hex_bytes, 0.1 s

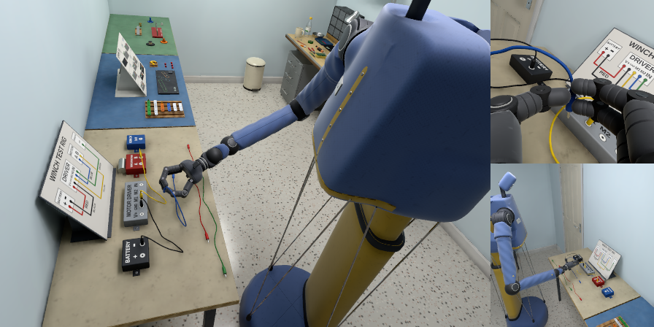R -204 886 850, -68 14 -72, -70 -41 58, 0, tips 0 -14 159, 15 8 159, -15 10 161. Base. Camera 1017, 9 64 76, 99 -13 0

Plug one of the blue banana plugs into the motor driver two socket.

7909037F86F880693EFFF800800800800800800800800800800800800
